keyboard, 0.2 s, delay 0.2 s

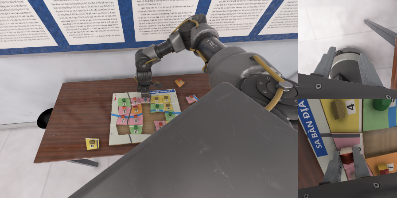R -23 668 443, 0 100 0, 10 0 -100, 21. L -609 593 -93, 0 100 0, 29 0 96, 44. Base. Head -37 57. Camera 1472, 0 84 54, 100 0 0

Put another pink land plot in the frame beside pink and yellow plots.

R> f1 x8
